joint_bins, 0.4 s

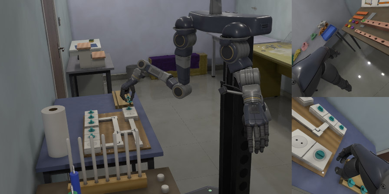R joints 63 9 -1 101 27 -84 -45, 333 -491 84, 0 0 -100, 97 -24 0, 18, tips 15 30 124, 24 63 125, 6 63 125, -10 41 62, -22 39 56. L joints 105 27 -49 119 16 -99 16, 268 538 216, 0 0 -100, -50 -87 0, 96, tips 15 12 123, 21 -106 124, 4 -106 125, -13 -107 122, -28 -104 102. Torso joints 652. Base. Camera 1021 1361 772, -38 -87 -33, -91 42 -6

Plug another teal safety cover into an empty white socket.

162 165 130 82 140 120 97 48 128 128 128 128 128 128 128 128 128 128 128 130 128 128 130 128 128 128 128 128 128 128 255 128 128 128 128 128 128 128 128 128 128 128 128 128 128 128 128 128 128 128
